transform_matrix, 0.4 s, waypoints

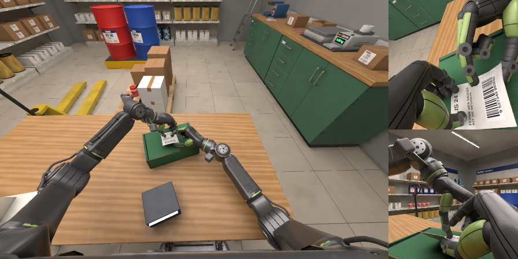R 490 85 922, 10 90 -42, 67 26 70, 13, tips 15 26 125, 15 65 125, 7 43 73, -10 40 66, -22 39 59. L 550 120 895, 0 0 -100, -60 80 0, 32, tips 15 -23 125, 21 -70 125, 4 -70 125, -13 -71 122, -27 -72 109. Base. Head -1 48. Camera 99 0 1418, 67 -1 -74, -2 -100 0
right matrix: -0.739 0.666 0.098 0.490 0.350 0.256 0.901 0.085 0.575 0.700 -0.423 0.922; gripper: 0.013; thumb: 0.015 0.026 0.125; index: 0.015 0.065 0.125; middle: 0.007 0.043 0.073; ring: -0.010 0.040 0.066; little: -0.022 0.039 0.059
left matrix: -0.799 -0.601 0.002 0.550 -0.601 0.799 -0.004 0.120 0.001 -0.005 -1.000 0.895; gripper: 0.032; thumb: 0.015 -0.023 0.125; index: 0.021 -0.070 0.125; middle: 0.004 -0.070 0.125; ring: -0.013 -0.071 0.122; little: -0.027 -0.072 0.109
base: 0.000 0.000 0.000
head: -0.017 0.837

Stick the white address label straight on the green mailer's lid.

right matrix: -0.638 0.770 0.024 0.487 0.384 0.291 0.876 0.083 0.668 0.568 -0.481 0.924; gripper: 0.010; thumb: 0.016 0.029 0.125; index: 0.015 0.065 0.124; middle: 0.007 0.043 0.074; ring: -0.010 0.040 0.065; little: -0.021 0.039 0.059
left matrix: -0.799 -0.601 -0.007 0.549 -0.601 0.799 0.000 0.121 0.005 0.004 -1.000 0.884; gripper: 0.033; thumb: 0.014 -0.025 0.124; index: 0.021 -0.072 0.126; middle: 0.003 -0.074 0.127
